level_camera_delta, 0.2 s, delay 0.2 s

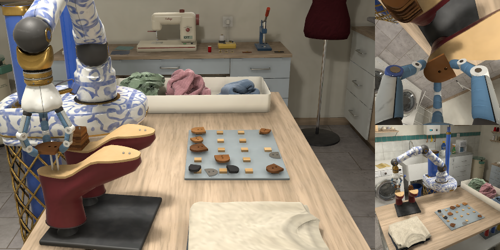R -328 396 920, -1 100 0, 35 0 -94, 53, tips 0 -34 146, 30 18 146, -30 18 146. Base. Camera 637, -1 36 93, 100 2 0

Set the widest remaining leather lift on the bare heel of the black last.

R500535500500500500485t500512496i484490494m516492494 B500500500
